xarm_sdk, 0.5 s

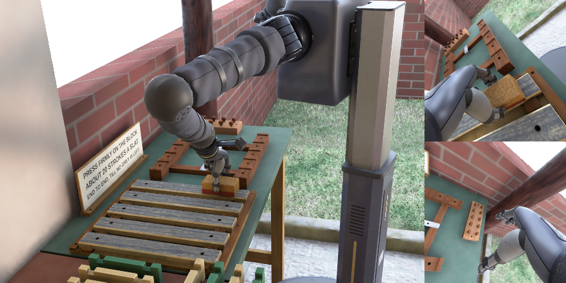R 408 -252 285, 0 0 -100, 100 0 0, 96, tips 15 -12 123, 21 106 124, 4 106 125, -13 107 122, -28 104 102. L 251 208 43, 1 0 -100, -28 96 0, 48, tips 13 -15 124, 24 -77 125, 6 -77 125, -10 -43 56, -22 -42 51. Base. Camera -423 1211 691, 52 -76 -39, -83 -55 -5
right.set_servo_cartesian([407.9, -251.5, 285.3, -180.0, 0.0, 90.0])
right.set_gripper_position(850)
right.move_thumb(14.9, -12.1, 123.1)
right.move_index(21.1, 105.7, 124.2)
right.move_middle(3.9, 106.3, 125.3)
right.move_ring(-12.5, 106.7, 121.6)
right.move_little(-28.2, 104.4, 102.2)
left.set_servo_cartesian([250.7, 208.0, 42.9, 180.0, 0.7, -163.9])
left.set_gripper_position(422)
left.move_thumb(13.2, -14.7, 124.1)
left.move_index(23.7, -77.2, 125.1)
left.move_middle(6.3, -77.5, 125.0)
left.move_ring(-9.9, -43.3, 55.7)
left.move_little(-21.8, -42.0, 50.8)
base.move(0.0, 0.0, 0.0)

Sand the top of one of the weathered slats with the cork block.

right.set_servo_cartesian([408.5, -251.5, 284.8, -180.0, 0.0, 89.9])
left.set_servo_cartesian([226.4, 203.0, 37.9, 179.9, 0.1, -163.8])
left.set_gripper_position(292)
left.move_thumb(19.6, -58.5, 109.4)
left.move_index(21.7, -55.1, 120.1)
left.move_middle(6.3, -55.0, 117.9)
left.move_ring(-10.0, -42.7, 55.9)
left.move_little(-21.4, -41.6, 51.2)
base.move(-0.1, 0.0, 0.0)
